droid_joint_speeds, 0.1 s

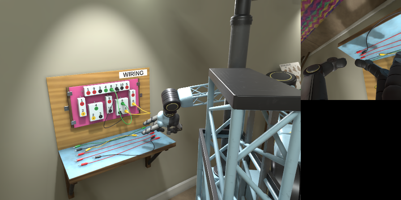R joints -69 72 90 120 -108 81 11, -311 589 841, -10 55 -83, -99 -7 7, 21, tips 0 -23 158, 30 125 157, 0 21 161, -30 125 157. Torso joints 336. Base. Camera -245 -458 1342, -14 95 -29, 99 14 -1

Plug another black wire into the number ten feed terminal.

[-0.06, 0.09, -0.20, -0.12, -0.18, 0.15, 0.61, 0.86, 0.000, 0.000, 0.000, 0.000, 0.000, 0.000, 0.000, 0.000, 0.000, 0.000, 0.000, 0.000, 0.007, 0.000, 0.000, 0.00]
